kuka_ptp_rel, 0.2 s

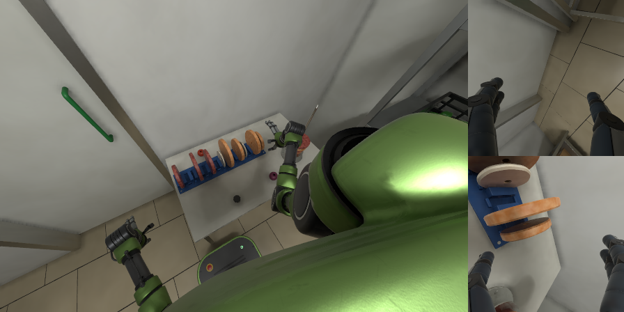R joints 44 14 92 15 -98 -34, 563 -535 185, 82 -1 -57, 56 -16 81, 126, tips 0 -88 137, 12 89 137, -12 88 138. L joints 16 -13 103 0 -91 0, 448 326 43, 60 18 -78, -75 -21 -63, 126, tips 0 75 145, 12 -74 147, -12 -74 147. Torso joints 647. Base. Head -29 56. Camera 95 -35 922, 49 -27 -83, -48 -88 0

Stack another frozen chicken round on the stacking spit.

R: PTP_REL {A1 -2.99, A2 0.16, A3 -4.76, A4 -4.95, A5 4.68, A6 -2.14}
R: SET_thumb({thumb_x 0.0, thumb_y 12.4, thumb_z 6.1})
R: SET_index({index_x 0.0, index_y -9.4, index_z 4.9})
R: SET_middle({middle_x 0.0, middle_y -10.4, middle_z 5.2})
L: PTP_REL {A1 -0.05, A2 0.06, A3 -0.08, A4 -0.02, A5 -0.01, A6 0.05}
